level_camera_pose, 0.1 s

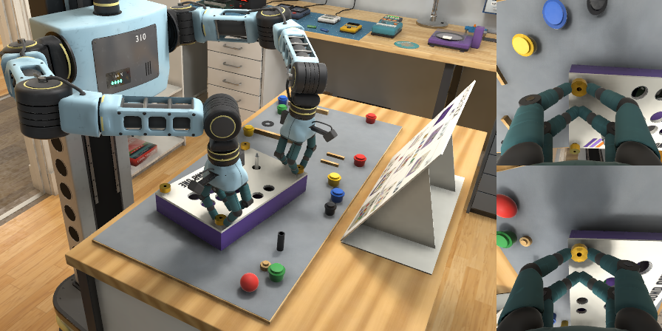R -24 597 802, 5 100 7, -78 0 62, 16, tips 19 -16 129, 19 16 130, -19 5 126, -19 -5 126. L 125 596 1001, -7 100 5, -61 0 -79, 16, tips 19 16 129, 19 -16 130, -19 -5 126, -19 4 126. Base. Camera 679, 2 52 86, 100 -3 0
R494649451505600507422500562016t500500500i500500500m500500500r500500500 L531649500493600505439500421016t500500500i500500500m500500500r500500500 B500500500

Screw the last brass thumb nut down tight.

R495649448508600503471500596002t499530482i500456467m500471476r500531475 L533649502497600508404500470002t500471483i502544467m500530475r500470475
